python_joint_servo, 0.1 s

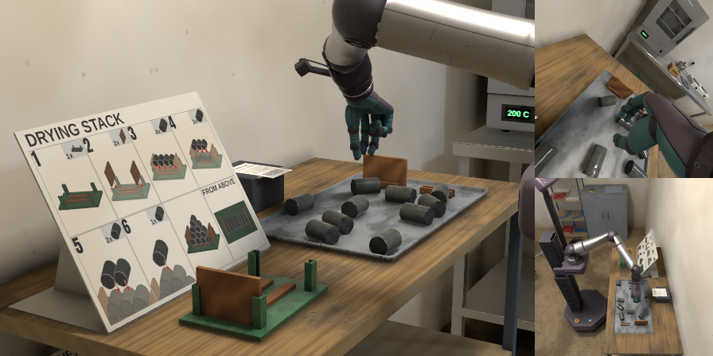R joints -14 76 -70 76 45 46 45, 587 -319 120, -1 0 -100, 1 -100 0, 30, tips 15 24 124, 24 69 125, 6 69 125, -10 41 66, -21 39 59. Torso joints 760. Base. Camera -153 1231 502, 51 -82 -25, -85 -53 -1
arm.servo_j([-0.238, 1.329, -1.230, 1.332, 0.782, 0.798, 0.790])
arm.gripper.move(0.030)
arm.move_thumb(0.015, 0.024, 0.124)
arm.move_index(0.024, 0.069, 0.125)
arm.move_middle(0.006, 0.069, 0.125)
arm.move_ring(-0.010, 0.041, 0.066)
arm.move_little(-0.021, 0.039, 0.059)
torso.move(0.760)
base.move(0.000, 0.000, 0.000)

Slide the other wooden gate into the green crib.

arm.servo_j([-0.037, 1.369, -1.219, 1.137, 0.802, 0.827, 0.755])
arm.move_index(0.024, 0.070, 0.125)
arm.move_ring(-0.010, 0.040, 0.066)
arm.move_little(-0.022, 0.039, 0.060)
